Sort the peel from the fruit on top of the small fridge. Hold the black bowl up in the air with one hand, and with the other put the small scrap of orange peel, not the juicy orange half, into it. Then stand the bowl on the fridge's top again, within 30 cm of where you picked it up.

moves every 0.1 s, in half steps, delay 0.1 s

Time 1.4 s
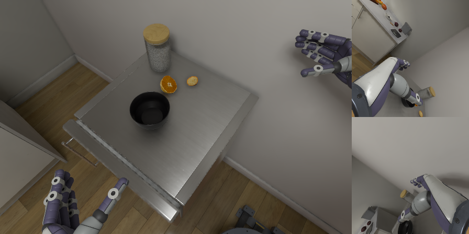C561 R572579334403509524524500597096t515488623i521606624m504606625r487607622l472604602e662581233 L464586267515509598598485486096t515512623i521394624m504394625r487393622l472396602e522602148

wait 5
R500506500e500506500 L500506500e500506500
R500516500e500516500 L500516500e500516500
R500528500e500528500 L500528500e500528500
R500538500e500538500 L500538500e500538500
R500548500e500544500 L500548500e500544500
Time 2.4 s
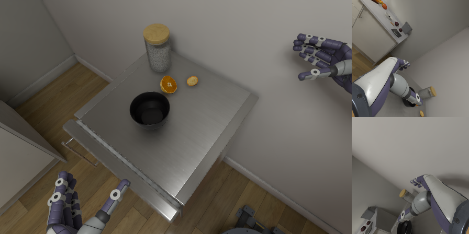C561 R572584334403509524524500597096t515488623i521606624m504606625r487607622l472604602e662586233 L464590267515509598598486486096t515512623i521394624m504394625r487393622l472396602e522606148

R500558500e499548499 L500558500e501548499
R500558500e499548499 L500558500e501548499
R500552500e500548500 L500552500e501548499
R500546500e500548500 L500546500e500548500
R500546500e500548500 L500546500e500548500
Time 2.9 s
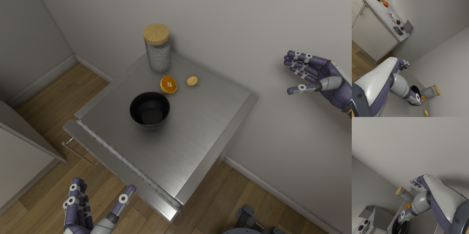C561 R571597334403509524524500597096t515488623i521606624m504606625r487607622l472604602e661597233 L464603267515509598598486486096t515512623i521394624m504394625r487393622l472396602e522618148

R500546500e500548500 L500546500e500548500
R500548500e500548500 L500548500e500548500
R500546500e501548501 L500546500e500548500
R500548500e500548500 L500548500e500548500
R500548500e500548500 L500548500e500548500
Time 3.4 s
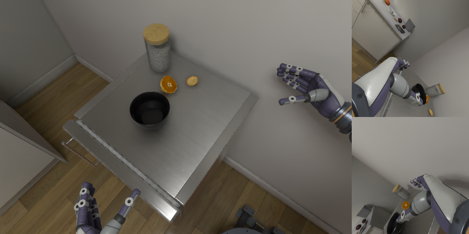C561 R571608334403509524524500597096t515488623i521606624m504606625r487607622l472604602e662609233 L464614267515509598598486486096t515512623i521394624m504394625r487393622l472396602e522629148

R500550500e500548500 L500550500e500548500
R500548500e500548500 L500550500e500548500
R500544500e500548500 L500546500e500548500
R500546500e500548500 L500548500e500548500
R500546500e500548500 L500546500e500548500
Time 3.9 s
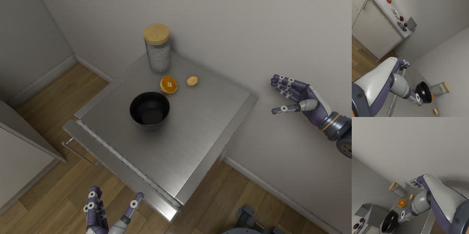C561 R571620334403509524524500597096t515488623i521606624m504606625r487607622l472604602e661620233 L464626267515509598598486486096t515512623i521394624m504394625r487393622l472396602e522641148

R500550500e500548500 L500548500e500548500
R500546500e500548500 L500546500e500548500
R500546500e500548500 L500546500e500548500
R500544500e501548501 L500544500e499548501
R500542500e501548501 L500540500e499548501
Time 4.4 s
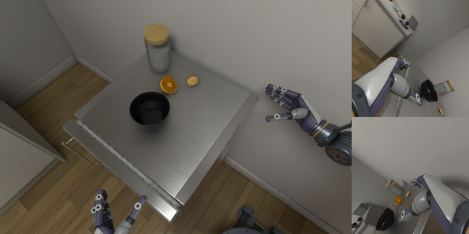C561 R571630334403509524524500597096t515488623i521606624m504606625r487607622l472604602e661629233 L464636267515509598598486486096t515512623i521394624m504394625r487393622l472396602e522650148

R500530500e501540501 L500530500e497542503
R500518500e500526500 L500518500e499526501
hold
hold
hold
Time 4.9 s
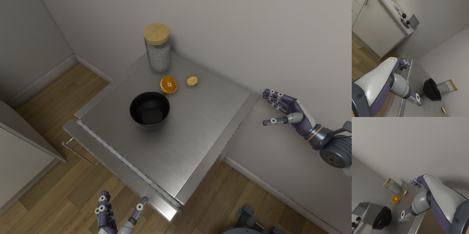C561 R571635334403509524524500597096t515488623i521606624m504606625r487607622l472604602e662637233 L464641267515509598598486486096t515512623i521394624m504394625r487393622l472396602e522658148

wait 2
Ri499500500m500496500
Ri497500500m500476497r500484501l500495502
Ri496500500m501449480r500456492l502471507
Ri495500500m502444456r502437465l506442492
Rm502464456r503451448l507440464
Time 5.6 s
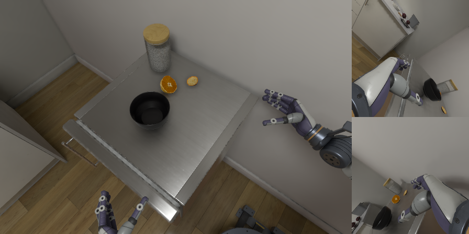C561 R571635334403509524524500597090t515488623i519606624m504581622r487589622l472596606e662637233 L464641267515509598598486486096t515512623i521394624m504394625r487393622l472396602e522658148

Rm501486472r503476456l505465455
Rm501497491r501496478l501492466
Rm500499494l500501488
Rr500501496l501500494
Rm500500497
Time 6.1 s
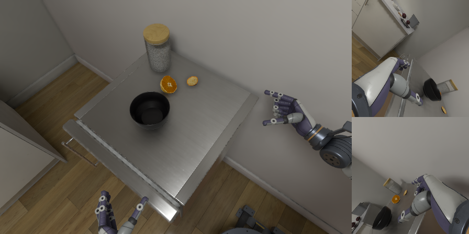C561 R571635334403509524524500597072t515488623i515605624m506544576r490540569l479539563e662637233 L464641267515509598598486486096t515512623i521394624m504394625r487393622l472396602e522658148

Rr500500498l500500498
Rt500502501i500496501r500500499l500500499 Lt500498501i500502501m500502500r500503500l500502501
R488506510500500497500t500512502i500483502 L496500513497500500500t500489501i500512501m500512500r500512500l500509505
R472512524500498492500t500512501i500483501 L491500530493498499500r500512500l500508504e487502532
R451518547498498484500t500513501i500487501 L489496558487498499500t500486500i500512500m500512500r500512500l500507503e466498556
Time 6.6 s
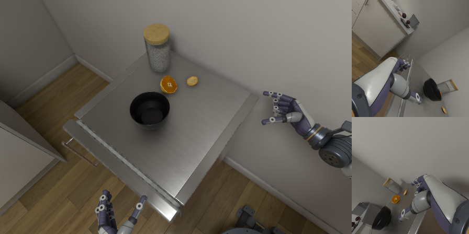C561 R570636334404510524524499597062t515493624i515595626m506544575r490540566l479539560e661638234 L464641268515510598598485486089t515506624i521402626m504400625r487400622l472400605e522658148

R434522567496496477500i500489500 L489492582481496496500t500488500i500511500m500512500r500512500l501511503e443492573
R424518585498496470500i500488500 L492480599476496497500t500487500i500512500m500512500r500512500l500513502e422482589
R422516592498494468500t500502498 L494474606472494495500t500486500i500512500m500512500r500512500l500512501e410468596
R425510594497494465500t500507499i500490500 L501466608472494495500t500487500i500511500m500512500r500512500e403452604
R427510596497494465500t500510500i500495500 L505464609470494494500t500489500i500510500m500512500r500511500l500507499e400436609
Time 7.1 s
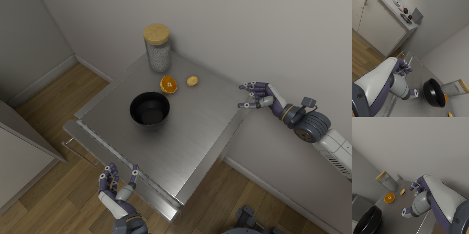C561 R552641354408533519519496598039t515506625i515576625m506544574r490540566l479539560e648647263 L462637291512529595598480494048t515484624i521421626m504420625r488420622l473421610e503652171

R427510596497494462500t500511500i500495500 L509466610469494495500t500496500i500504500m500502500r500506500l500504499e405420616
R425512594497494462500t500511500 L512468616467494497500t500502500i500502500m500501500r500501500l500499500e421408626
R428518586497494462500t500510500 L512478610469494495500t500496499i500504499m500502499r500502500l500502500e457414624
R434526573498496468500t500502499i500495499m500500499r500500499l500500499 L512490599472494495500t501481496i500512498m500508499l500502500e484422614
R448526553498498476500t499500500i499500500m500501500r499500500l500500499 L512500575480496498500t500499500i500501500m500501500r500502500e491436582
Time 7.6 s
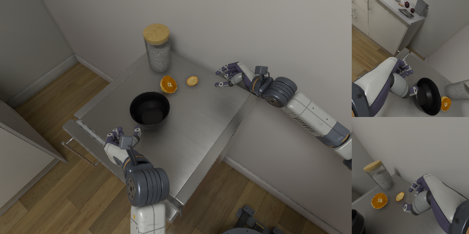C561 R537645373419557515513493599023t515520625i515571626m506543574r490540566l479539560e637643289 L464632315509549587597476503036t515479624i521429625m504427625r488427622l473424609e489637194

R463524531500498486500t500502499i500497499m500500499 L507506551490498499500t500502501i500498501m500501501e485450549
R478516512t500501500i500502500m500500501l500500501 L502508527496500499500e487470520
R489508503t500503500i500498500
Rt501507499i501493499m500500498r500500498l500500499 Lt500501500
Rt501512498i502487497m500500497r501500497l501500497
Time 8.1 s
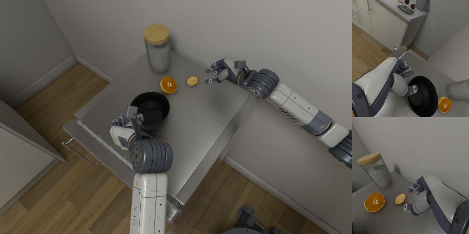C561 R530650380425564513511493599019t515522624i515568625m506543574r489540566l478539560e628640298 L465634324508555583597476506033t515477624i521429626m504429626r488428622l473426609e486626206

Rt500500501i500503500m500500501r501500500l501500500
R496502499t499496501m500500502 L497504506
R477508498i498510502r500500502l500500502 L489514523e488476513
R459518500 L480528547e484454529
R442536500 L470550567e486436544
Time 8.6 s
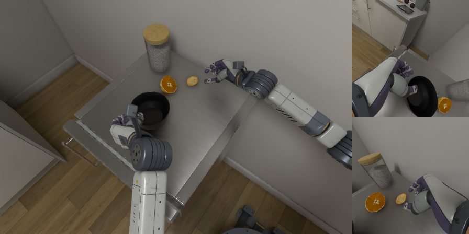C561 R528650379424564513511493599019t515523624i515571625m506543574r490540566l479539560e627641298 L464635326509555583597476506033t515478624i521429626m504429626r488428622l473426609e486625207

R441548502500502500500 L467568570e502436557
R450554500 L475574556e512446552
R470546500 L490564534t500495500i500506500m500506500r500505500l500505500e518464539
R486536498 L502548518501500501500e515482525
R494524500t500506500i500495500 L506532508i500506499m500506499r500505500l500505500e512494514
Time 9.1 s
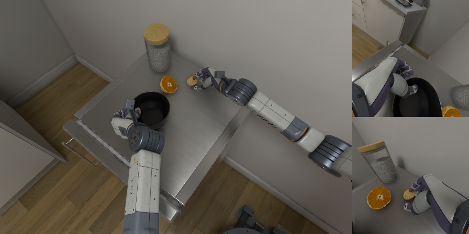C561 R517662379424564514512493599020t515522624i515571625m506543574r490540566l479539560e614645296 L459651339509555583597476506026t515474624i521433626m504433626r488432622l473430609e487612219

R499514504 L503516503t500496500i500507499m500506499r500505500l500505500e506498505
R500504508i500495500 Lt500496500i500506500m500506500r500505500l500505500e501498501
R500500508t500505500i500495500 Lt500496500i500504500r500505500l500505500
R502498507t500504500i500495500 Lt500496500i500504500m500505500r500505500l500505500
R502498507t500504500i500495500 Lt500496500i500505500m500506500r500505500l500505500
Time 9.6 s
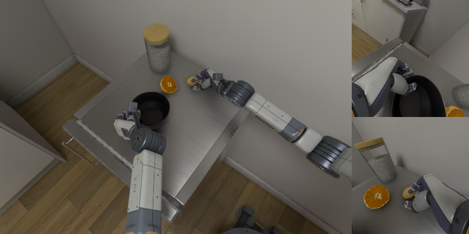C561 R517663381424564514512493599010t515529624i515565625m506543574r490540566l479539560e613645296 L459653340508555583597476506014t515469624i521440625m504440626r488438622l473436609e488611220

R502500507t500504500i501495500 Lt500496500m500503500r500505500l500505500
Rt500504500i501495500 L501500501t500496500i500505500m500500499r500505500l500505500
Rt500504500i501495500 Lt500496500i500505500r500505500l500505500
R500498500t499504500i500495500 Lt500495500i500505500r500505500l500505500
Rt499504500i500495500 Lt500495500i500500499r500504500l500504500
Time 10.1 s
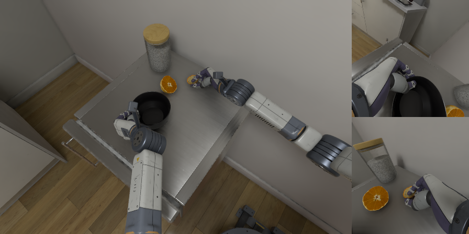C561 R517663382425564514512493599000t515536624i516557626m506543574r490540566l479539560e613644297 L459653340508555583597476506004t516463624i521446626m504442625r487446622l472445609e488611220

R500496500t500504500i501495500 Lt499495500i500499499
Rt501505500i501495500 Lt501489496i499508497m500502499r500503500l500502500
Rt500502499i500497499 Lt503474488i499517494m500507498r501505498
Rt501506498i501493497m500500499r500500499l500500499 Lt505462477i498524489m501510495r501507497
Rt501509496i501491496m500500497r500500497l501500497 Lt506462477i497524488m501509496r501508496
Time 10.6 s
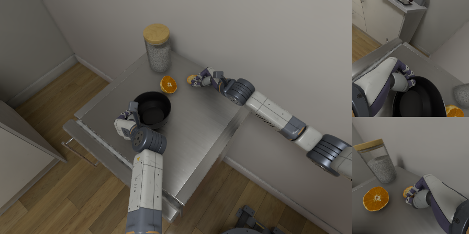C561 R517663382425564514512493599000t515537625i517551625m506544574r490540566l479539560e613644297 L460653340508555583597476506000t516460624i524448626m504445624r487448622l472448609e488611220

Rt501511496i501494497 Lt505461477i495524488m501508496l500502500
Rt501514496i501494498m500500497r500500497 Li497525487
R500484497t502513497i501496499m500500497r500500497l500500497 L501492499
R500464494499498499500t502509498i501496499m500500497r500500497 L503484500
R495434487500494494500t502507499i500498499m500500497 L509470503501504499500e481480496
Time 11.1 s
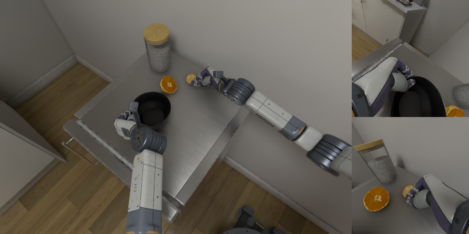C561 R517660381425564514512493599000t513541624i517549625m506544569r490540561l479539555e614644298 L460652340508555583597477506000t514459624i521448626m505445624r486448622l472450609e488611220

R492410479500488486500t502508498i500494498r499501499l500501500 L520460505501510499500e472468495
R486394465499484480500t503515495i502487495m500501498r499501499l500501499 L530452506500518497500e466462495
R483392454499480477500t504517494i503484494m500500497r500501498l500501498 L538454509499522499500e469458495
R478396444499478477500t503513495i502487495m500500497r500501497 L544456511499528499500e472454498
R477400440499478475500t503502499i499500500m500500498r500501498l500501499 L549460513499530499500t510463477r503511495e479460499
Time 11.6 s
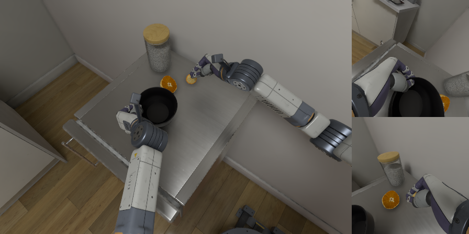C561 R514640374432573506500493600000t512542624i517550625m506544566r490541559l478540553e615637306 L466644342517555582597477495000t512459623i521449626m505445624r486447623l472450609e482605219

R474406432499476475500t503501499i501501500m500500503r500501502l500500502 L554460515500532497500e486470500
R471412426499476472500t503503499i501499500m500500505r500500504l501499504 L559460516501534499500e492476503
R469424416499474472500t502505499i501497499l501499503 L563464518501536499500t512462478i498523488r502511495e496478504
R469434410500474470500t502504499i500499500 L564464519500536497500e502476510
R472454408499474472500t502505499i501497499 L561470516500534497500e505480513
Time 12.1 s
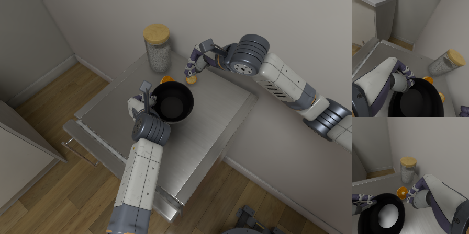C561 R508619354453588493477495597000t513541624i517551626m506544569r490541562l479540556e604624318 L482634346542555572591476466000t512459623i521450625m505445624r487446623l472450609e480596220

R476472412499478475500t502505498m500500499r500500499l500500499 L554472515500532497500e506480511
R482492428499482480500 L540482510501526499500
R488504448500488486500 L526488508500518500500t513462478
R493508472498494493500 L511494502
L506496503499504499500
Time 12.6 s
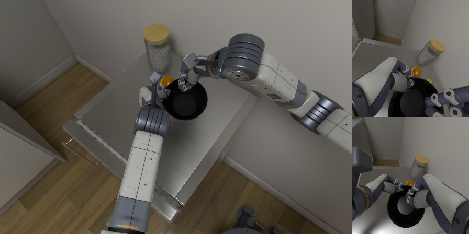C561 R504616339468594488465500594000t513541624i518551626m506544569r490541561l479540555e596621320 L491631348554555564583476450000t512459623i521450625m505445624r487446623l472450609e481594222

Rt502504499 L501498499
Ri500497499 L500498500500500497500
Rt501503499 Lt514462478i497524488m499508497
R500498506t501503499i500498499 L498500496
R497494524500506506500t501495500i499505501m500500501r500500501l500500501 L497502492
